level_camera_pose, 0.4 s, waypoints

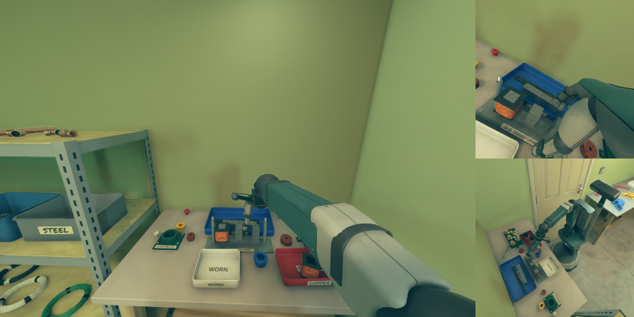R 32 395 537, -25 97 2, 9 0 100, 72, tips 15 3 125, 22 90 126, 5 90 126. Camera 1424, 0 26 96, 100 0 0
R508599384475597502509500600072t500500500i500500500m500500500

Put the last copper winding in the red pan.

R485601393469595501503500600072t500499500i500501500
